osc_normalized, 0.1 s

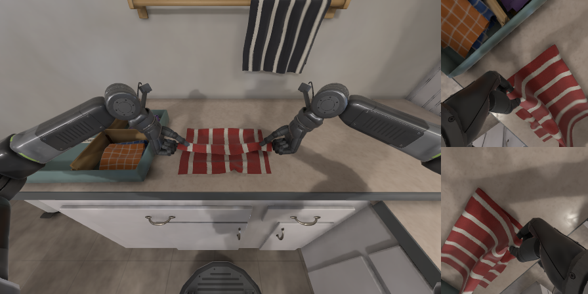R 471 -153 82, 9 84 -53, 15 -54 -83, 0, tips 13 40 123, 17 53 125, 7 45 63, -10 43 56, -22 42 51. L 467 125 81, 11 -84 -54, -14 -55 82, 0, tips 16 -41 124, 18 -53 125, 6 -45 63, -10 -43 56, -22 -42 51. Base. Head 0 42. Camera 92 0 433, 72 0 -69, 0 -100 0

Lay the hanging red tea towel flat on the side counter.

[-0.034, -0.001, -0.039, 0.000, 0.035, 0.000, 1.00, 0.000, 0.000, 0.000, 0.000, 0.000, 0.000, 0.000, 0.000, 0.000, 0.000, 0.000, 0.000, 0.000, 0.000, 0.000, -0.042, -0.001, -0.039, 0.001, 0.037, 0.000, 1.00, 0.000, 0.000, 0.000, 0.000, 0.000, 0.000, 0.000, 0.000, 0.000, 0.000, 0.000, 0.000, 0.000, 0.000, 0.000, 0.000, 0.000, 0.000, 0.000, 0.000]
